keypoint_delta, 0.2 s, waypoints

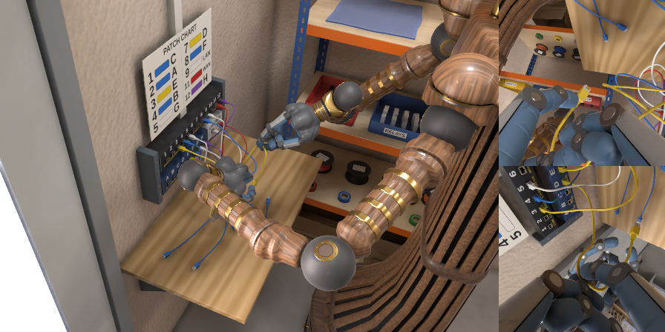R 87 853 1067, -82 56 -13, 28 18 -94, 0, tips 0 21 146, 9 1 179, 0 -24 104, -11 1 179. L 45 963 1014, 51 62 59, -72 68 -10, 0, tips 0 -21 147, 20 0 178, 0 25 104, -20 0 179. Base. Camera 1254, 3 66 75, 100 -5 0

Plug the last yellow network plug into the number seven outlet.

R500500500t500505494i497499498m500498507r501500500 L502501501499500500499500500t500495495i500500500m500500506r500500500 B500500500
